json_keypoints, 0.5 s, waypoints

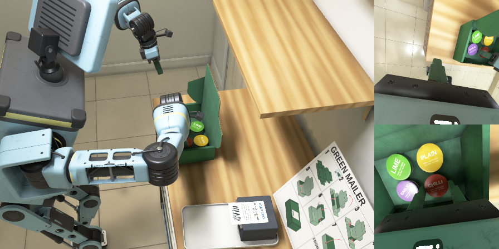R 503 -19 33, 20 0 -98, 0 -100 0, 55. L 453 259 156, 26 -17 -95, -5 -99 16, 0. Base. Camera 325 -985 1188, 13 67 -73, 98 -18 1
{"right": {"points": [478.6, -18.8, 150.9, 503.3, 18.7, 33.4, 503.0, -56.8, 33.5]}, "left": {"points": [422.2, 279.6, 269.9, 452.9, 249.2, 157.5, 453.8, 268.9, 154.2]}, "base": [0.0, 0.0, 0.000]}

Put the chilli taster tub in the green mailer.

{"right": {"points": [478.6, -18.7, 150.8, 503.3, 24.7, 33.2, 503.0, -62.7, 33.4]}, "left": {"points": [422.0, 279.8, 269.6, 452.6, 249.4, 157.2, 453.5, 269.1, 153.9]}}
